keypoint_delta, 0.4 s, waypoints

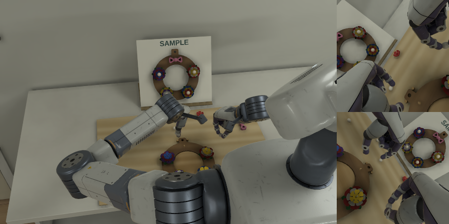R 212 918 807, 0 100 0, -64 0 77, 2, tips 15 35 124, 16 58 126, 7 45 67, -9 41 59, -21 40 54. L 71 925 830, 0 100 0, -34 0 -94, 21, tips 15 -22 124, 15 -73 125, 7 -43 74, -10 -40 66, -22 -39 60. Base. Camera 1006, 2 71 70, 100 -3 0

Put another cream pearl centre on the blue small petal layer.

R452515456498500503504500496t501505499i501495499m500500500r500500500l501500500 L424502557498499496500499505t500500500i500500500m500500500r500500500l500499499 B500499500
